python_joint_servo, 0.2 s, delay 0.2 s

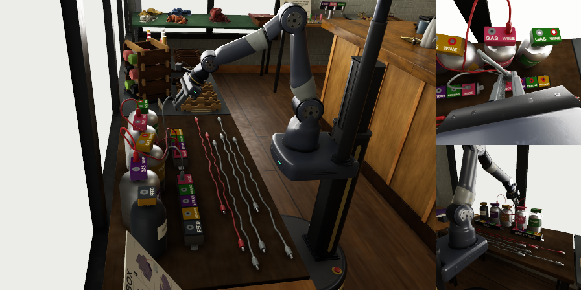R joints 9 24 92 -5 29 -17, 587 -90 294, 55 -13 -82, 14 -96 25, 16. Torso joints 513. Base. Camera 698 1295 891, -18 -85 -49, -98 17 6
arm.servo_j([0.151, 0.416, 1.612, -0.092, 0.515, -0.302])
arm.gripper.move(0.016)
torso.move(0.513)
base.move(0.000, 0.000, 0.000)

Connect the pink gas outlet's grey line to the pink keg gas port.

arm.servo_j([0.121, 0.618, 1.319, 0.150, 0.481, -0.260])
arm.gripper.move(0.000)
